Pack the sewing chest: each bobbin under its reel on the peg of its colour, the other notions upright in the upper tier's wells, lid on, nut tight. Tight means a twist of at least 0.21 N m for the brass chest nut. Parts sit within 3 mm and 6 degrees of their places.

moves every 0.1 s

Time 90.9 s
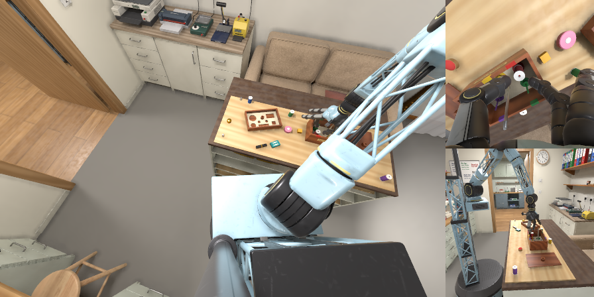C564 R646707385496600505439493579034t500470676i530618663m500528678r470622660e614534336

R515447516500497500500i500507494e481477485
R526456529500495500500e492492495
R536477539500494500500r500501499
R542499545500493500500i500504497
R542519544500493500500
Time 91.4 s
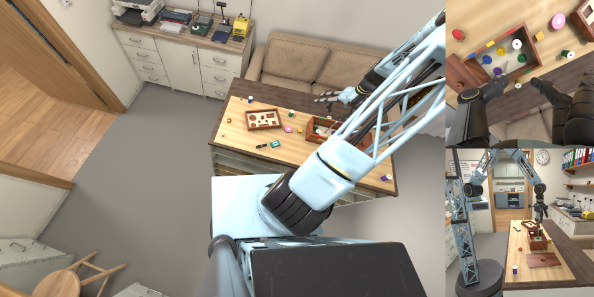C564 R660687400495600505432493573042t500467676i530623659m500532678r470624657e613533335

R538534541500494500500
R532545534500495500500i500501499
R525552526500496499500
R516549516501497499500
R507537508
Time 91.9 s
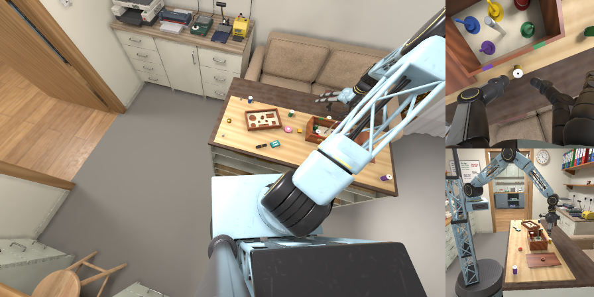C564 R674709415494600503426493567042t500467676i530625657m500532678r470624657e626558348

R503520502
R501508500
hold
hold
hold
